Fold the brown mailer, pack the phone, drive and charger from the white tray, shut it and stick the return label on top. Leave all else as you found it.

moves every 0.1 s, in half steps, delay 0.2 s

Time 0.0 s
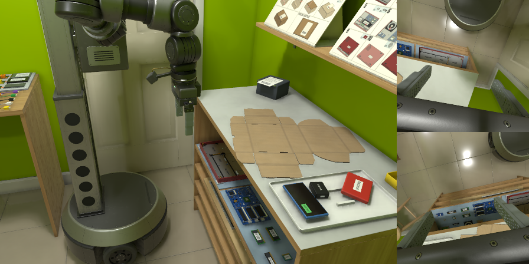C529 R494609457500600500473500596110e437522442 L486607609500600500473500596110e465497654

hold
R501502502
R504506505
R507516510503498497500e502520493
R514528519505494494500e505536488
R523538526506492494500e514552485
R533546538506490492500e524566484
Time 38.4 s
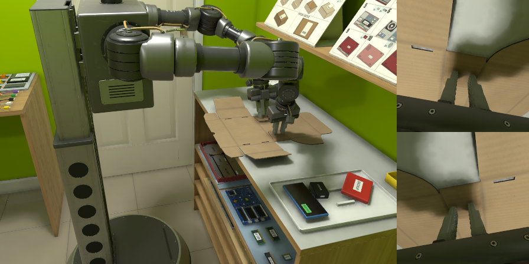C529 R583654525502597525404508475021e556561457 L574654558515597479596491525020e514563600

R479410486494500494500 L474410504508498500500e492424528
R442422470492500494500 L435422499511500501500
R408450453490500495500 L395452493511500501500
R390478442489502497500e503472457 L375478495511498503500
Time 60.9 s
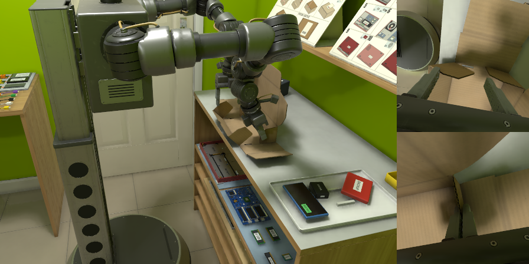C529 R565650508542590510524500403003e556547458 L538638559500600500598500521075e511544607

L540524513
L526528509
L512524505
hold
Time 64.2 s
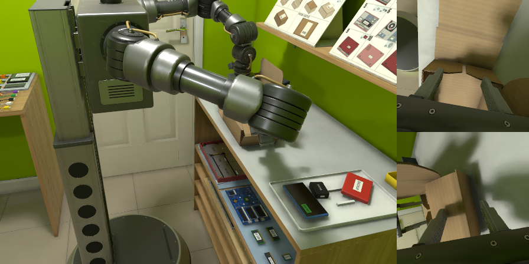C529 R562641504520566572516570431062e547567399 L547640561500600501598500521069e513546604

R511530530443504478487e550438660
R521536514428504472500e542422701
R528536510423504470500
R531536505432504471500
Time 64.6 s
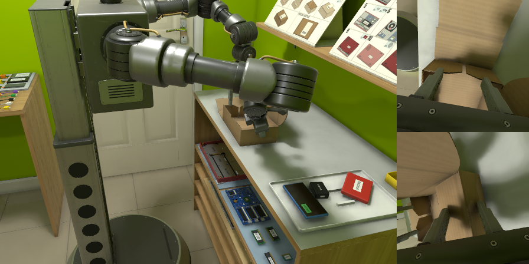C529 R563644513529581550521546413049e557556428 L547640561500600501598500521069e513546604

R527536500447504477500
R518526497469504487500
R510514497486502496481
R505504490
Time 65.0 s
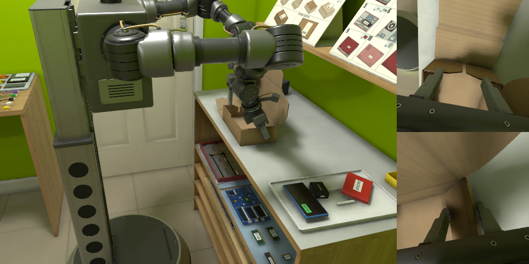C529 R568650514545588514523503403049e555552460 L547640561500600500598500521069e513546604

R505504484498500501469
R505502484500500500500
R505502484497500499490
R504504486496500499490
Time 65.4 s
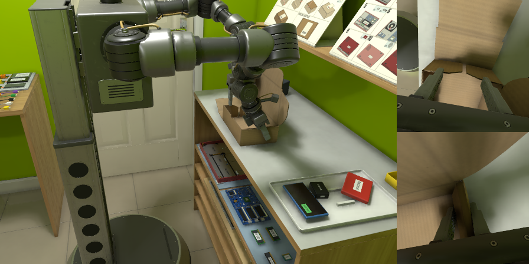C529 R568651512546588512523501403023e556552458 L547640561500600501598500521069e513546604

R503504491496500499491
R503506491496500501491
R503506497496500501495 L498518501
R503506497498500501495
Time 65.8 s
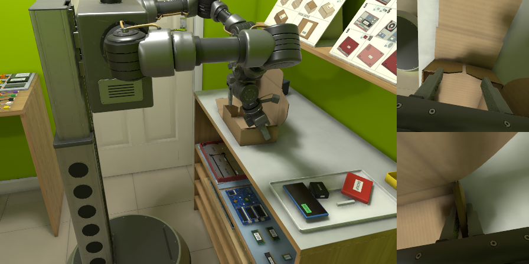C529 R569650510546588512523501403009e556552457 L547640561500600501598500521069e513546604

hold
hold
R504514499499500498507
R504520499502500493500
R506528498503500491500
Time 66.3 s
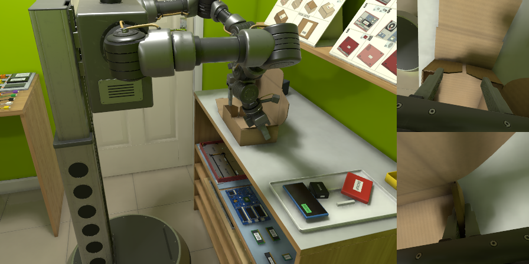C529 R569650510547588511523500403009e556552457 L547640561500600501598500521069e513546604

R506534498502500487500
R504538499501502489507
R503538497501502491500
R503536497
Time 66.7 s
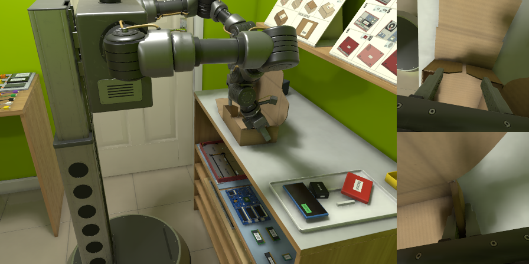C529 R569652510552585512523500403010e556555459 L547640561500600501598500521069e513546604

hold
R504532499e500522513 L498518501
R504532499e498520515
R503532497
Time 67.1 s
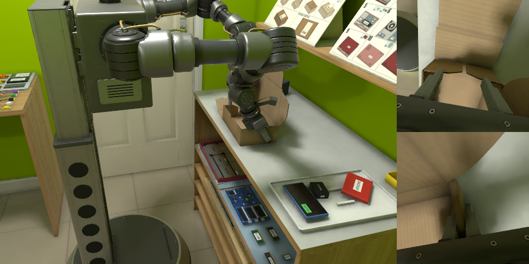C529 R569652510552585512523500403010e556555459 L547640561500600501598500521069e513546604

hold
R503530497502500493490 L497502505499506498500
R504524499501500497500 L495472512501514496500
R504518499500498500500 L493460532505532490486e477456534
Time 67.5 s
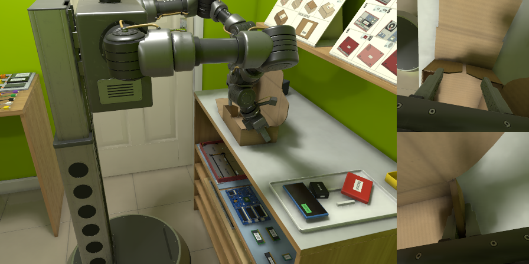C529 R569652510551585512523500403010e556554459 L547640562500600501598500520069e513545604

R504512499499498503500 L492470555507558483500e466458553
R504508499498498507500 L487492573510578478475e453468571
R504502499497498509500 L485504580509584476500
R502500499497498511500 L483506581511584476489
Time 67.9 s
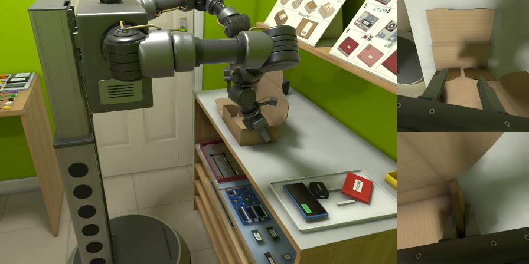C529 R569652510550586512524500403009e556554458 L545634571512599503598489484044e506538614

R502500499 L483504579511586476500
L482502575511586474489
L481502573509584474500e400514594
L479516574509580476493
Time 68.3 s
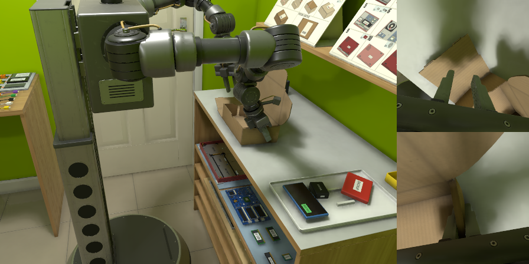C529 R570652510546588512525500403009e556553457 L542635587529596498570477432021e491539633

L482538569506570479500
L486568555501550483500e416580560
L491592532493524490500e444592536
L498578501487508493504
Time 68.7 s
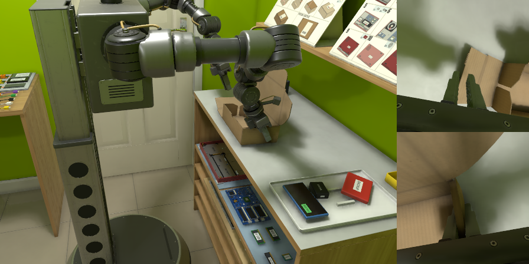C529 R570652510546588512525500403009e556553457 L538642600539591485527473408014e472548648

L507536468484502495500
L516490445475500493520
L517468434462498491500
L518468423448500487521
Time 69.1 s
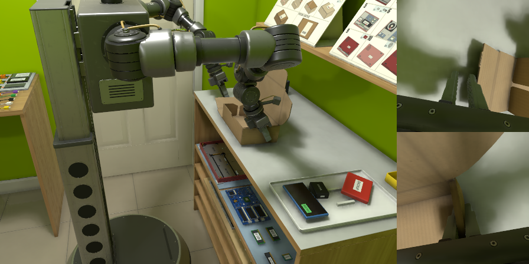C529 R570652510546588512525500403009e556553457 L539650597542587473523462411032e469558650

L520478416441500485500
L523482407447502485510e500552494
R499502504501502502500 L522480409465500490500e522534485
L522476411488500495500
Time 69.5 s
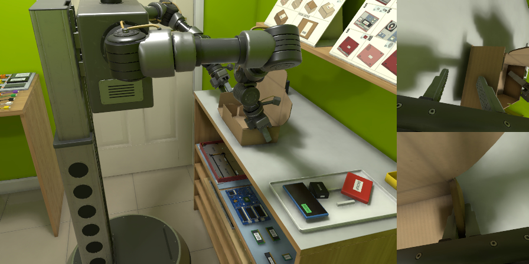C529 R570652510546588512525500403009e556553457 L543645581549568446518431430057e465566651

L522478418504500501500
L525484427515500502504
L525492433517498501500
L526506450530496503495
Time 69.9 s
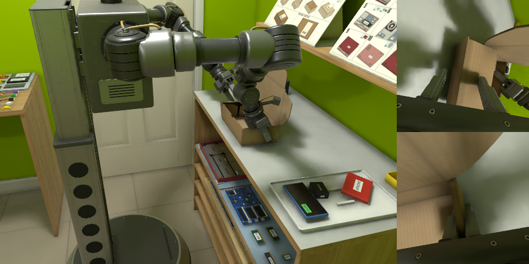C529 R570652510546588512525500403009e556553457 L547641565551566445517429432061e475567646

L524522469550496507500e609450420
L524532490570496509488e629432390
L524534503583496510500e640430351
L528534508578496507500e625452337
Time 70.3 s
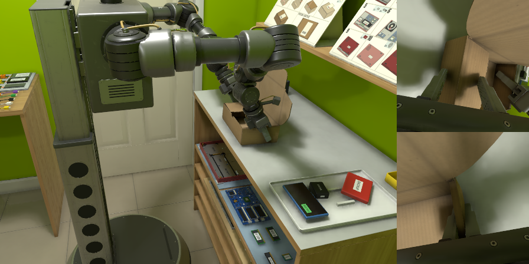C529 R570652510547588511523499403009e556553457 L552644558549582469521454414050e495558631

L528538510564496505497e595482349
L520532510545496503500e561500387
L509520508523498501500
L501506510508500500483
